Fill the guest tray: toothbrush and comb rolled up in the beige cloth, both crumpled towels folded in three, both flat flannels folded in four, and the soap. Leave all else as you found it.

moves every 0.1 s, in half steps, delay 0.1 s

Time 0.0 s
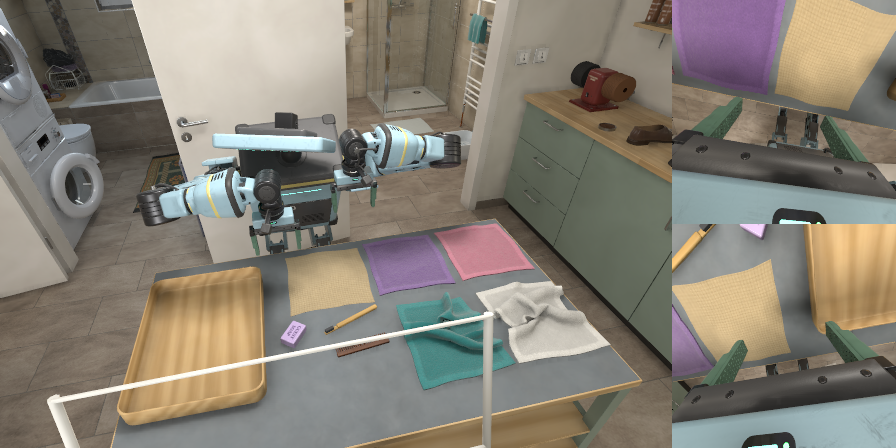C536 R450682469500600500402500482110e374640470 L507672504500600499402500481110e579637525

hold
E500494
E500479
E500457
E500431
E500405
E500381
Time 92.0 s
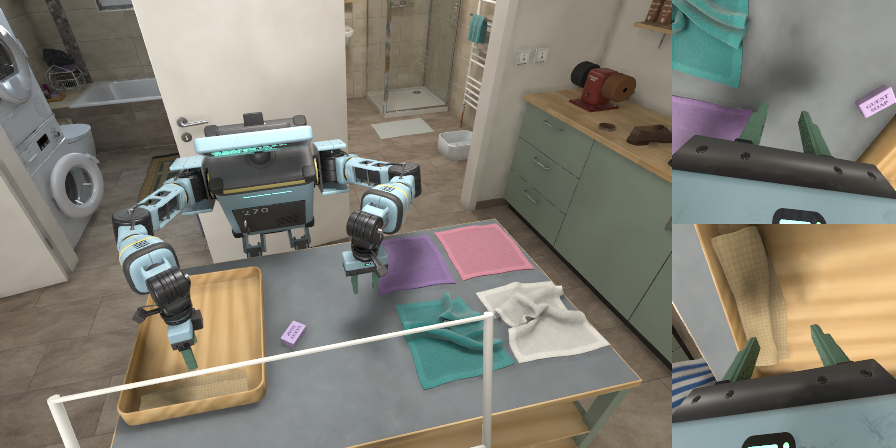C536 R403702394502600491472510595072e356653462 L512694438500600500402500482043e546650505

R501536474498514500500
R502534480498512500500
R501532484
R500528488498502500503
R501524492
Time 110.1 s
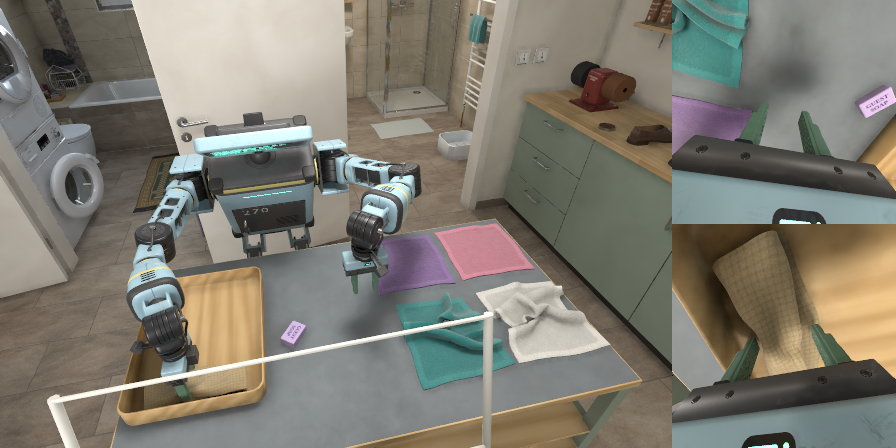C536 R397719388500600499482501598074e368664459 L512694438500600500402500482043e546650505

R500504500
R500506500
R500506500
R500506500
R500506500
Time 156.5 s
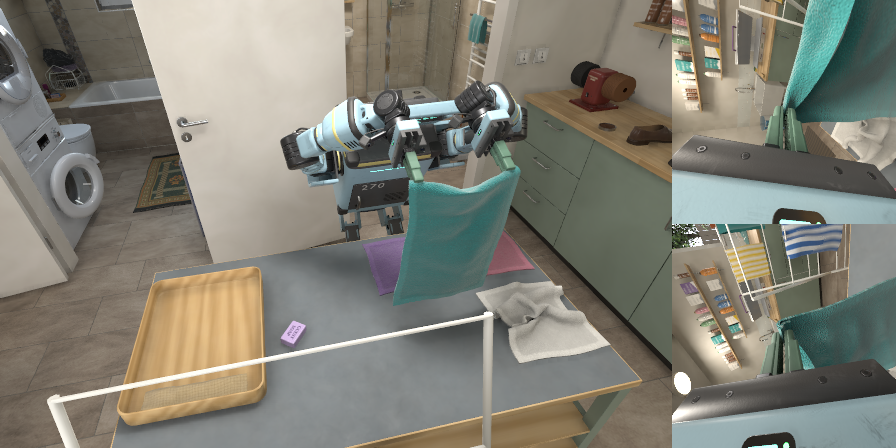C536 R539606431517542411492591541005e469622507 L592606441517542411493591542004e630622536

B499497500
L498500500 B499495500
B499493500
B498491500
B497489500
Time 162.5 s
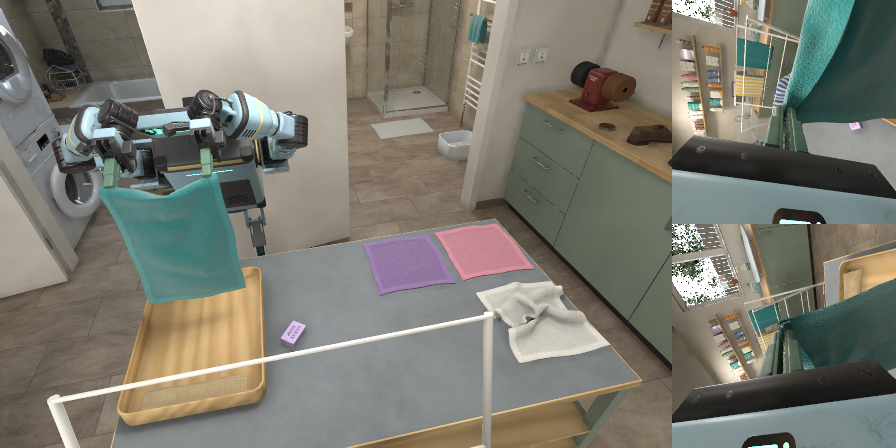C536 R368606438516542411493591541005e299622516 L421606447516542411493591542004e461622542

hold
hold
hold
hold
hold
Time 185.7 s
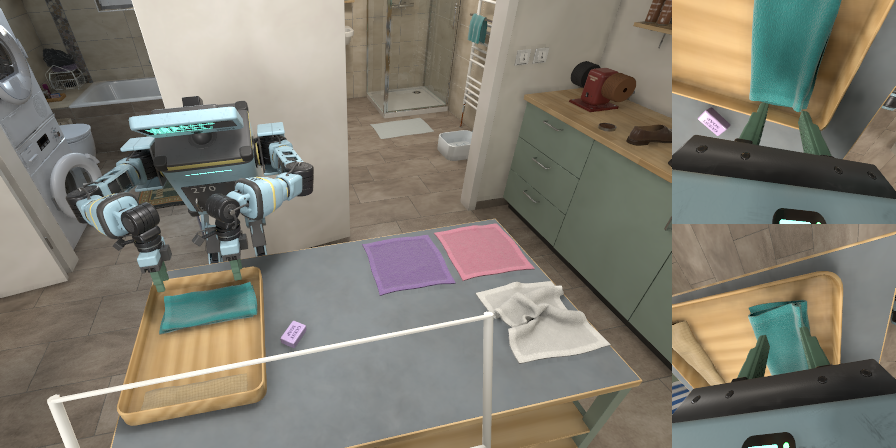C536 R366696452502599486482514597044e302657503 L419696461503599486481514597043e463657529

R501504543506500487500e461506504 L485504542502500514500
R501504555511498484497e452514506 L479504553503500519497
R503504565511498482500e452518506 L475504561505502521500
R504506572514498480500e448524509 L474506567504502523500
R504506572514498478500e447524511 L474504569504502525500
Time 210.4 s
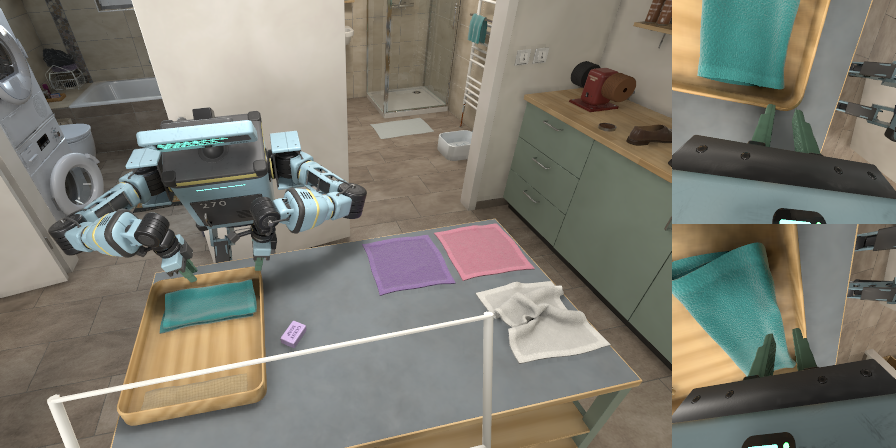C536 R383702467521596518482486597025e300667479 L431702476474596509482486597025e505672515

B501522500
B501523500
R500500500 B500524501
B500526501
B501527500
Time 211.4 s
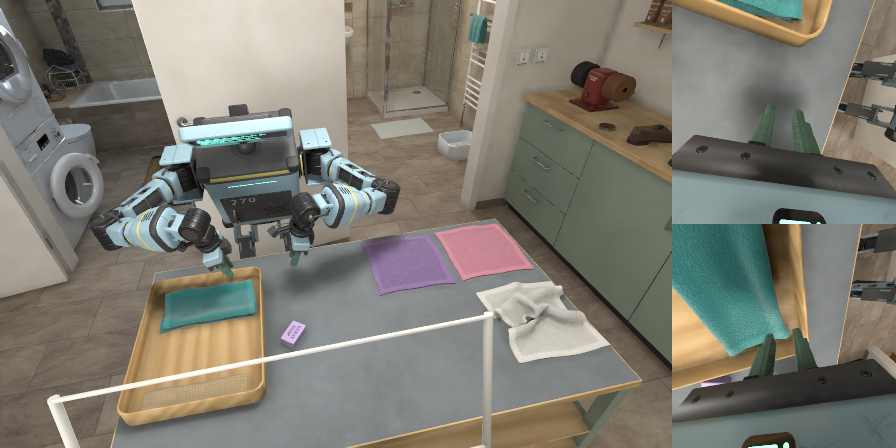C536 R410702471521596518481486597025e328668482 L458702480473596508481486597025e534672519

B501533501
B501535501
B501536500
B501537500
B501537501
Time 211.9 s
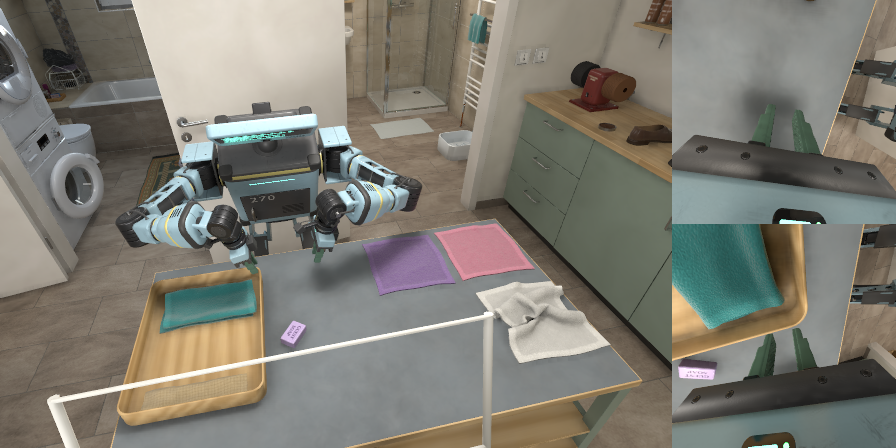C536 R430702473521596518481486597025e346668485 L478702483473596508481486597025e552672522

B501537501
B501538500
B502539500
B502539501
B501540501
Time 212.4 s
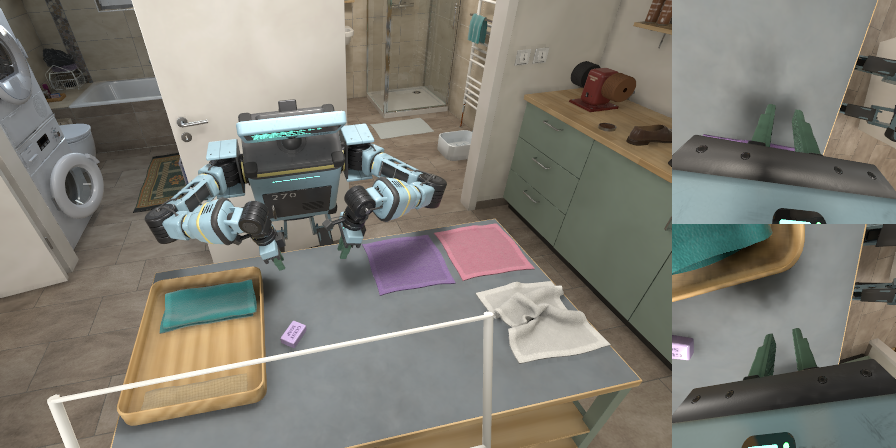C536 R451702476521596518481486597025e367667487 L498702486473596508481486597025e573672525

B501540501
B501540501
B501540500
B501541500
B501541501
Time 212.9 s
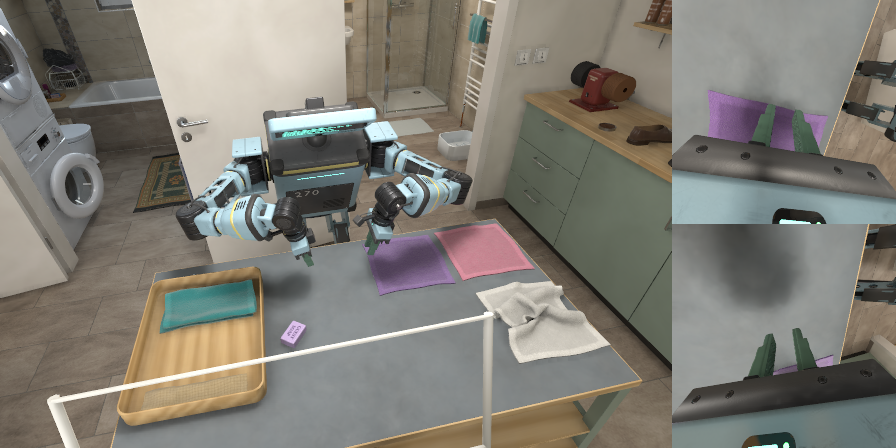C536 R473702480521596518481486597025e389667490 L520702489473596508481486597025e594672529

B501541501
B502541500
B502541500
B501541501
B501541501
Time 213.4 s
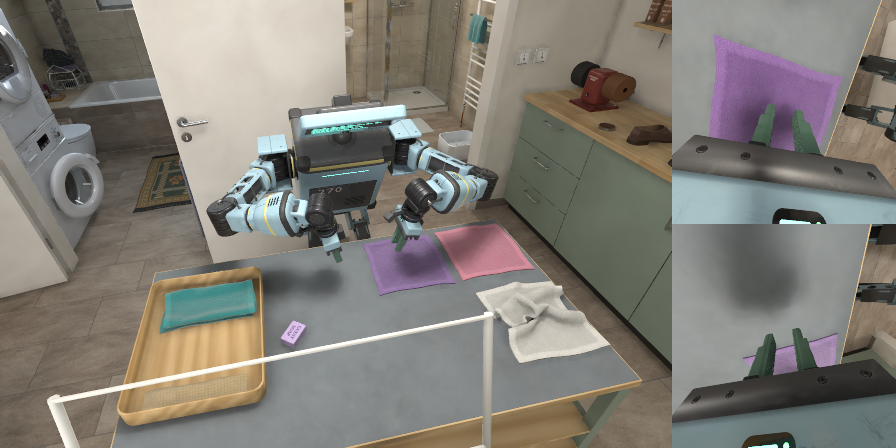C536 R495702483521596518481486597025e412667493 L543702492473596508481486597025e617672532

B501540501
B501540501
B501540500
B501539500
B501539501
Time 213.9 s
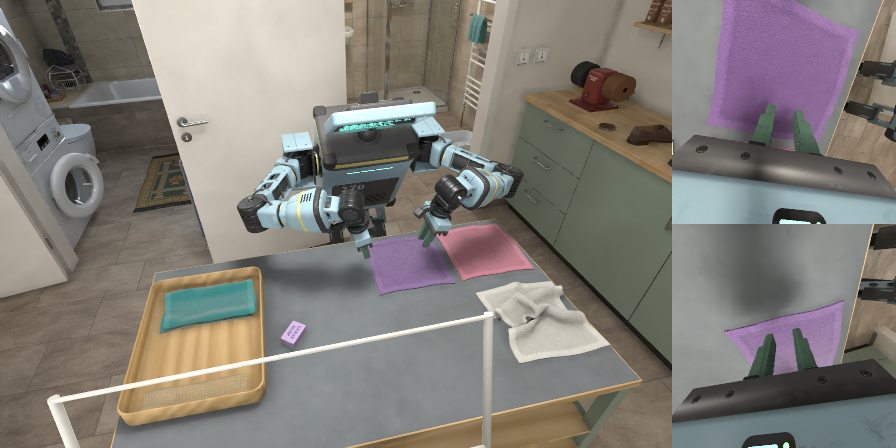C536 R517702486521596518480486597025e434667497 L565702496473596508480486597025e639672536

B501538501
B502537500
B502537500
B501537501
B501535501
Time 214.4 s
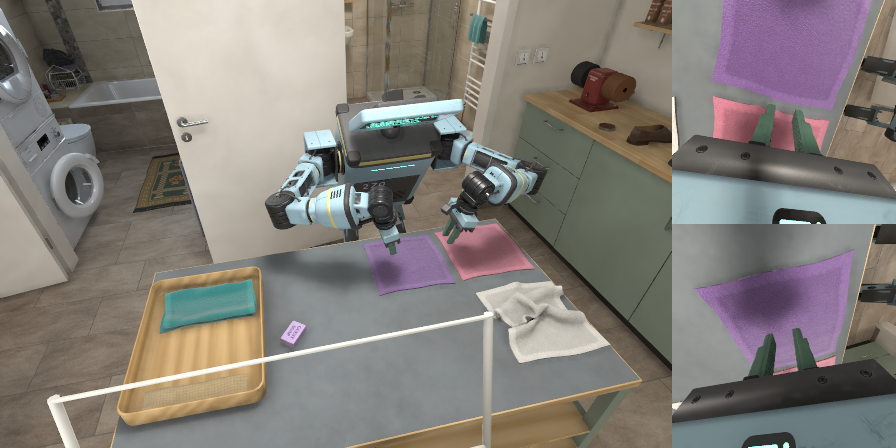C536 R536702489521596518480486597025e455667499 L584702499473596508480486597025e660672539

B501534501
B501534500
B501533500
B501532500
B501531501
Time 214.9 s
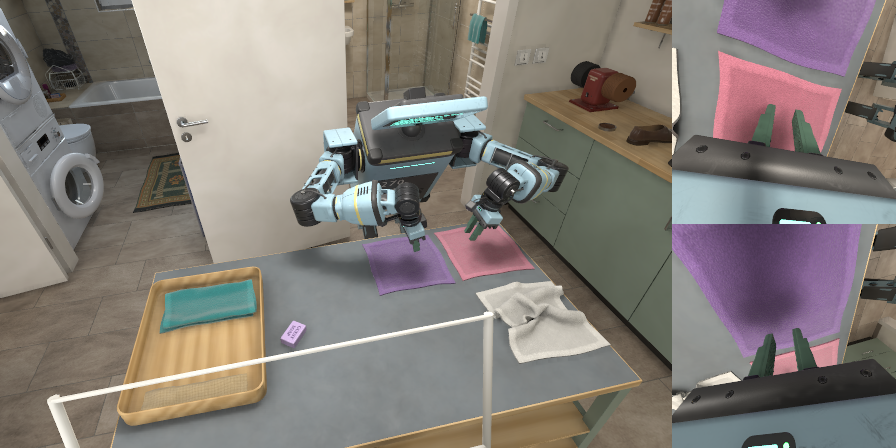C536 R555702492521596518480486597025e473667502 L603702502473596508480486597025e678672542

B501530501
B501528501
B501527500
B500526500
B500524500
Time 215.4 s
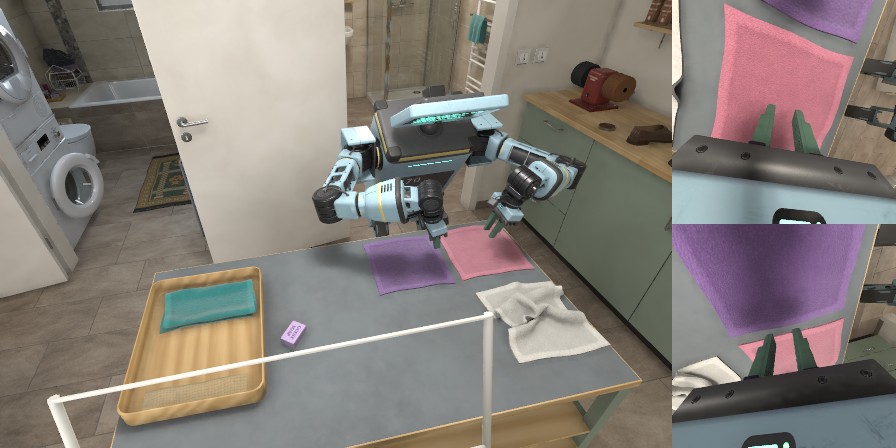C536 R573702495521596518480486597025e490667504 L621702505473596508480486597025e694672545

B501523500
B501522500
B501521501
B501519501
B500518500
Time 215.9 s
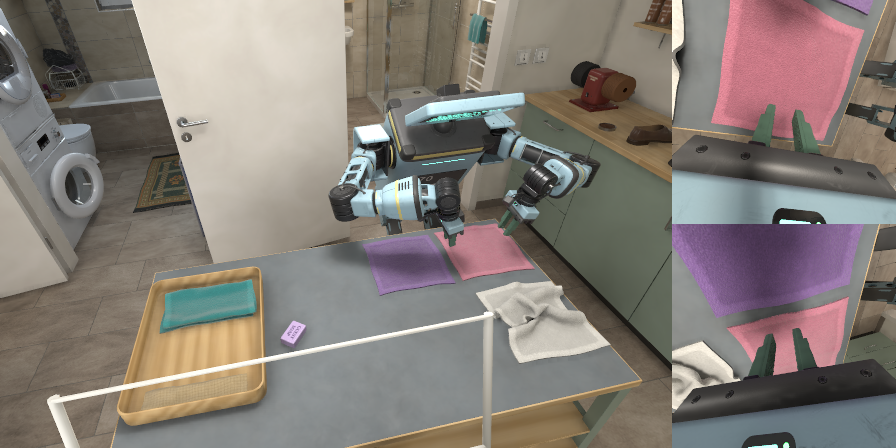C536 R586702496521596518480486597025e502667506 L633703507473596508480486597025e707672547

B500517500
B500515500
B501513500
B501512500
B500510500
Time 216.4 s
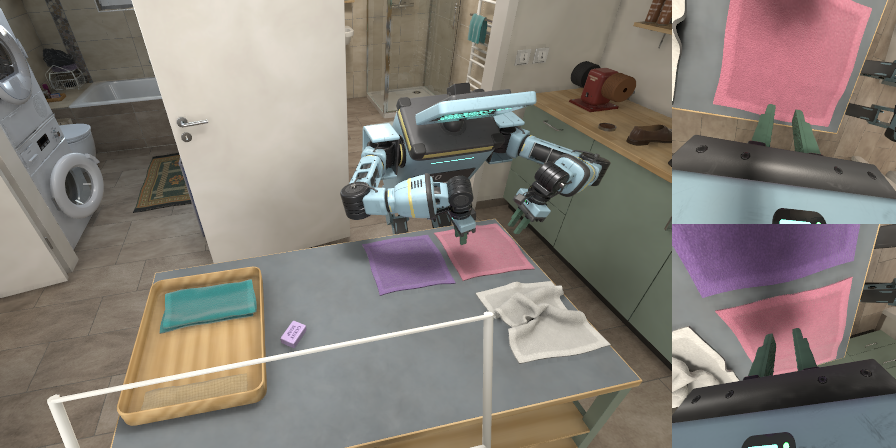C536 R594702498521596518480486597025e511667508 L642702508473596508480486597025e716672549

B500509500
B500507501
B500506501
B500504500
B500502499
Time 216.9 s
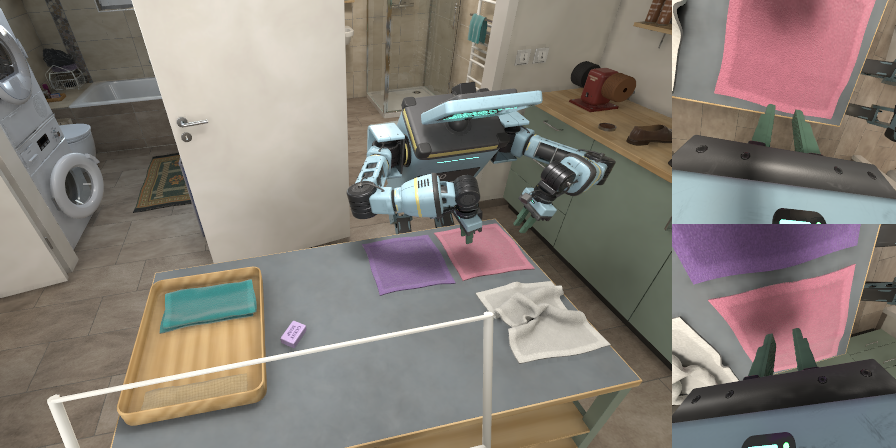C536 R599702499521596518480486597025e515667508 L647702509473596508480486597025e720672550

hold
hold
hold
hold
R501500496498494500500 L501500496500496500500
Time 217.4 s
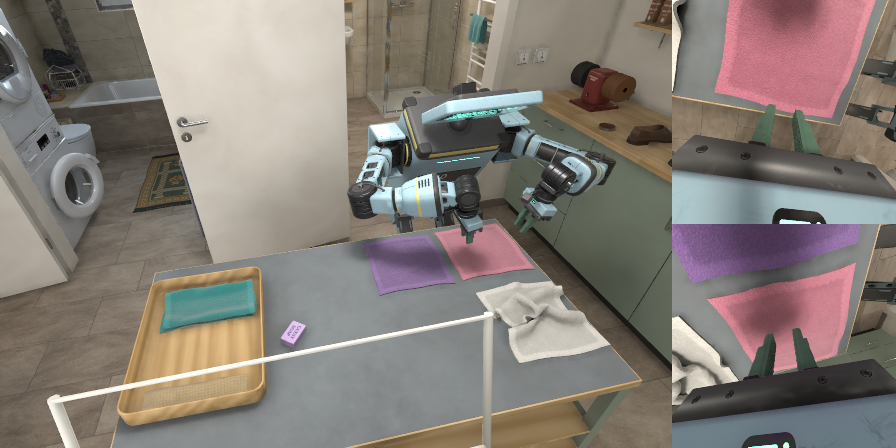C536 R599702499521596518480486597025e516667509 L647702509473596508480486597025e721672550

R500500492496490501500 L502500490498490498500
R501500486491484502500 L503500482499482496500
R502502480489476502503 L502502478499476496503
R501502476487472502500 L503502476499474496500
R501502476485472501500 L505502473497472495500
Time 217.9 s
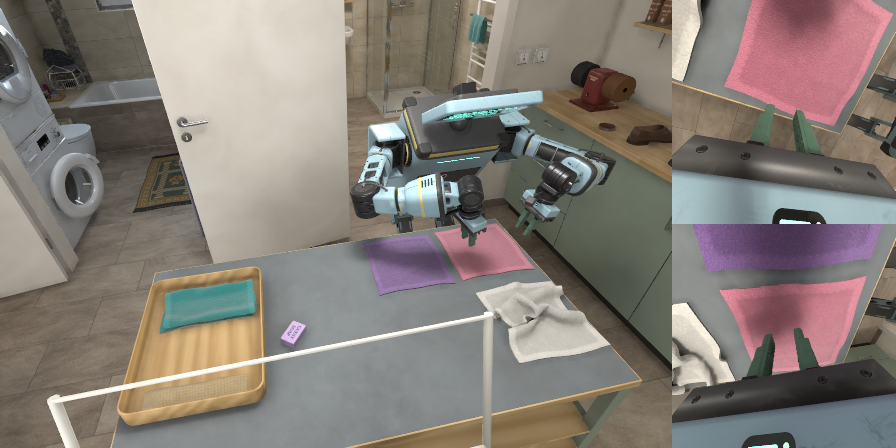C536 R600703495517597515465492593028e518667508 L648703505475597503465488593028e720671549

R501502476485470501500 L506504471497470495500
R503504474487470502500 L504504470497470493500
R503504472485472503500 L503502472499472494500
R501504472485470503503 L506504471499470496503
R503504474485470501500 L506506471497470495500
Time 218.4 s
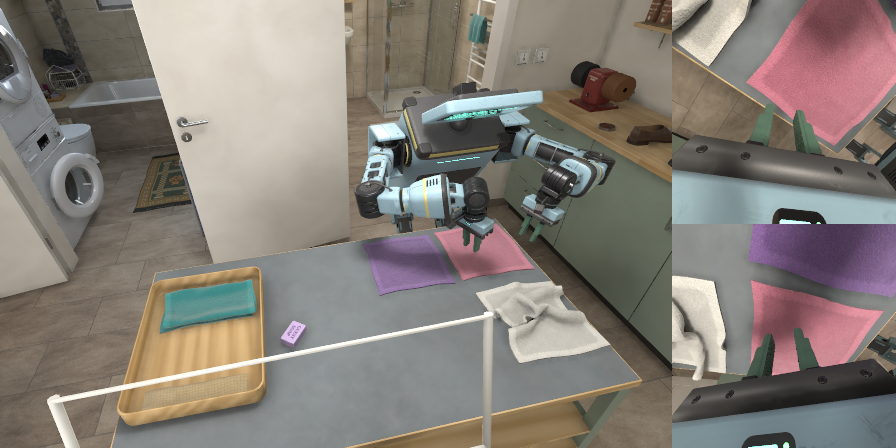C536 R600703488512599506441503581028e521666507 L649703497480598496441492580029e718670547

R503506472485470501500 L506504471497472495500
R503506472485472501500 L506504469497472493500e489488492
R503504472487472502500 L506506469497470493500
R504504470487470502500 L506506469497470495500
R504506470485470503503 L506506469497470495503
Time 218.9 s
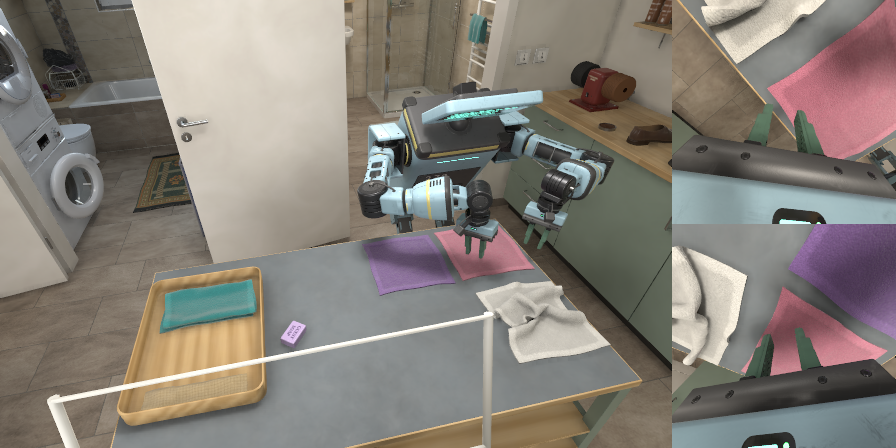C536 R601705481511599496421511560031e523666507 L651705489487599488420497560031e715668545

R504508470485470503500 L506506469499472494500
R504508470487472502500 L506508469499472496500
R504508470487472504500 L504508468494470497500
R504510470486470508500 L506510467492468498500
R504512468488470510500 L504514466492470500500
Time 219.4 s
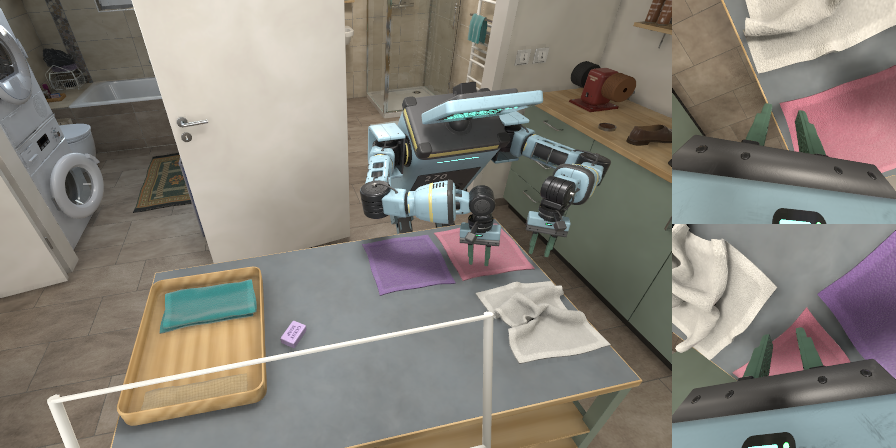C536 R602707472510599486407514534034e525666506 L652707480495598483407501536034e710668542

R504516468488470510500 L504518466491470502500
R504518468488472508500 L507518465491470502500e491504494
R504522468488472508500 L507520465492470500500e489502494
R505524466488472510500 L505522464492470500500
R505524466488472510500 L505524464494468501500
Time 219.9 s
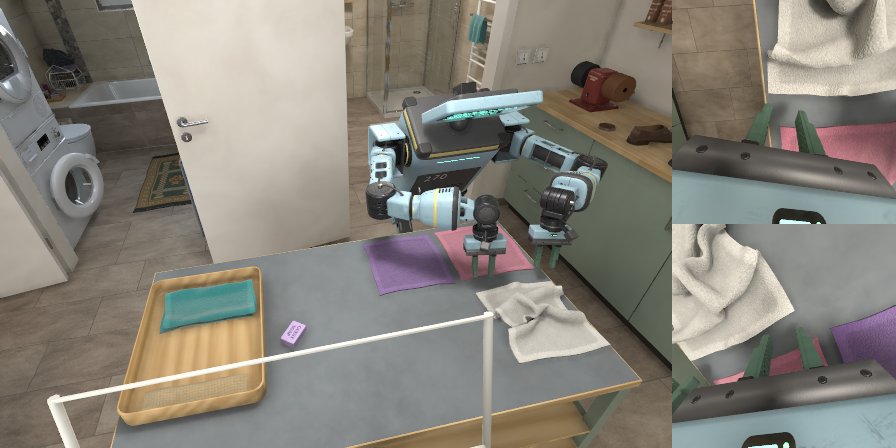C536 R603712464506597478400508506034e529667506 L654712471500597475400502507034e707669540

R504524468488472508500 L505524464493470503500
R504522470491474506500 L506524469492474500500
R505516476493482505500 L505518476494480501500
R503512484493488505500 L503512482496486501500
hold
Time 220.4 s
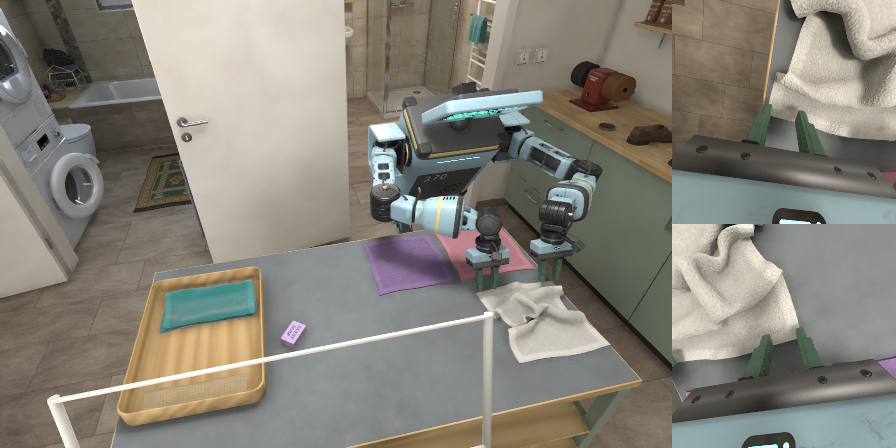C536 R604717456506596471401501485034e532668505 L655717463505595470401500484034e702672537

R500502498500498500500
hold
hold
R500508500 L500508500
R500514500 L500514498
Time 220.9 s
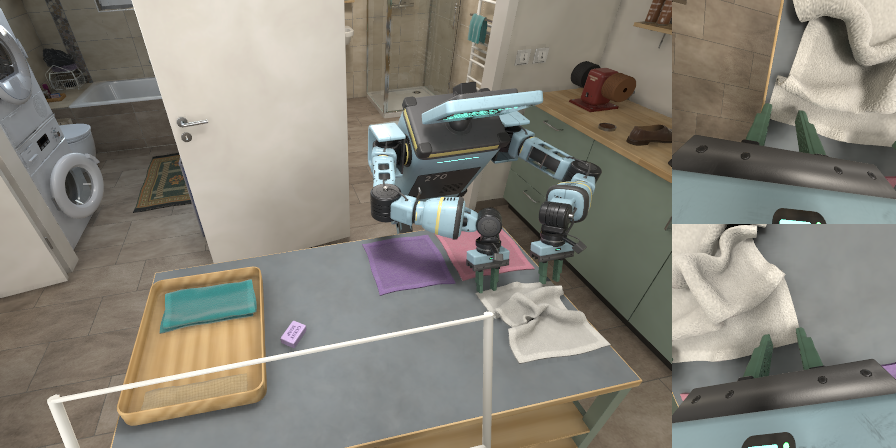C536 R604718455506595470402500482034e532669505 L655718462506595470402500482034e702673537

R498518500 L500518498
R498516498 L500516500
R498510500 L500510500
hold
R500500500
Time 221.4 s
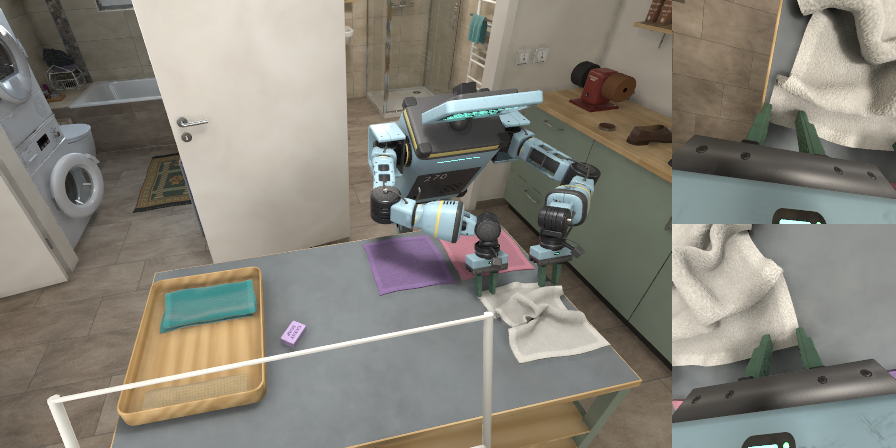C536 R604722455506595470402500482034e532671505 L655722461506595470402500482034e702675537

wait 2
R500504500 L500504500
R500506500 L500506500
R500508500 L500508500
R500508500 L502510500
R500508500 L502510500
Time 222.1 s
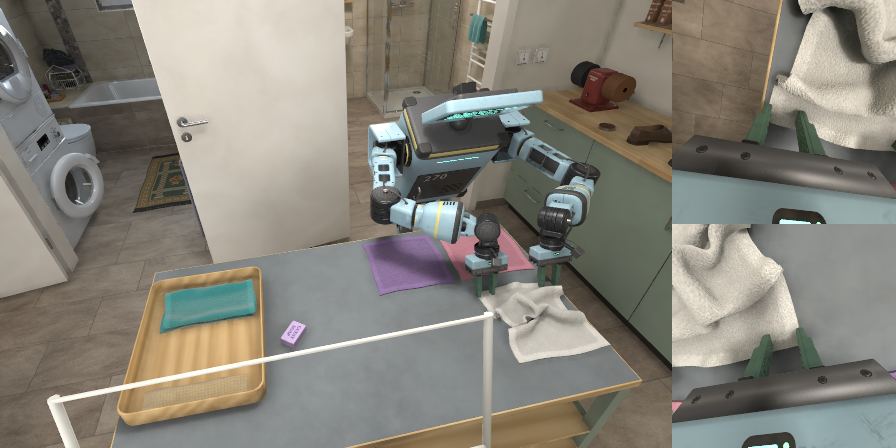C536 R604722455506595470402500482034e532671505 L655722461506595469402500482034e702675537

R500508500500500500497 L500510500500500500497
R502508500 L500510500502500500496
R502510500500500502497 L498510500502500498497
R502510500
R502510500502500500495 L498510500500500500496
